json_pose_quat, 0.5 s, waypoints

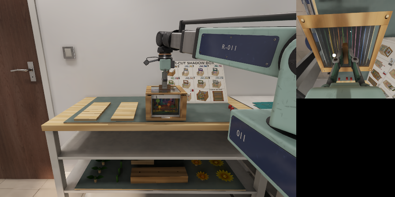R 278 -544 961, 0 0 -100, -3 -100 0, 13. Base. Camera 371 268 1108, -1 -97 -25, -100 1 -1
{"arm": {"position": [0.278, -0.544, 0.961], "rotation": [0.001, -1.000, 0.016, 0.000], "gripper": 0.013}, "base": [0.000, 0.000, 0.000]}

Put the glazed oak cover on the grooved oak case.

{"arm": {"position": [0.278, -0.544, 0.954], "gripper": 0.031}}
